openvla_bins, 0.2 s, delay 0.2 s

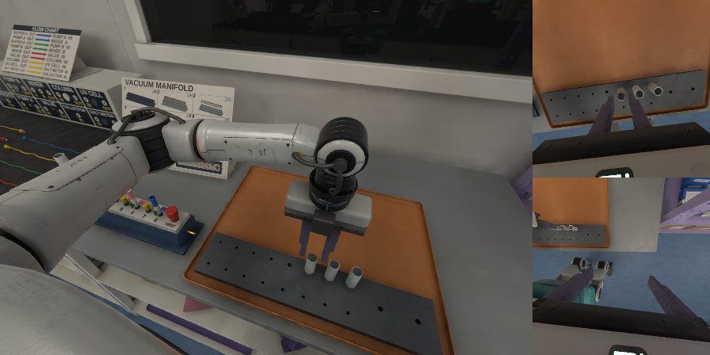R 389 106 75, 0 74 67, 89 30 -34, 128. L 99 152 466, 0 74 67, 94 22 -25, 33. Base. Head 27 42. Camera 533, 0 -74 -67

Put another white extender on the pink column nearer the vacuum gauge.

128 128 128 128 128 128 255 128 138 137 128 128 128 65 128 128 128 128 128
